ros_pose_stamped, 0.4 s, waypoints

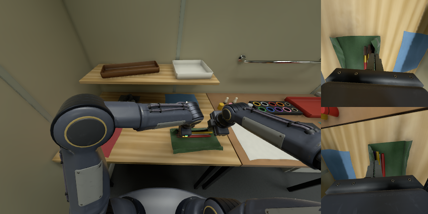R 412 -275 65, 37 0 -93, -93 0 -37, 2. L 411 -113 63, 37 1 -93, 93 0 37, 2. Base. Head 0 42. Camera 55 -1 549, 74 0 -67, 0 -100 0
right_pose: {position: {x: 0.4125, y: -0.2754, z: 0.0648}, orientation: {x: -0.696, y: 0.694, z: -0.131, w: 0.134}}
right_gripper: {position: 0.0021}
left_pose: {position: {x: 0.4109, y: -0.1127, z: 0.0635}, orientation: {x: 0.694, y: 0.694, z: 0.137, w: 0.133}}
left_gripper: {position: 0.0023}
base: {forward: 0.0000, left: 0.0000, turn_left: 0.000}
head: {pan: -0.001, tilt: 0.735}

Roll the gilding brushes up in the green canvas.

right_pose: {position: {x: 0.4033, y: -0.2753, z: 0.0546}, orientation: {x: -0.692, y: 0.691, z: -0.146, w: 0.150}}
right_gripper: {position: 0.0040}
left_pose: {position: {x: 0.4026, y: -0.1127, z: 0.0535}, orientation: {x: 0.691, y: 0.692, z: 0.148, w: 0.147}}
left_gripper: {position: 0.0045}
head: {pan: -0.001, tilt: 0.736}
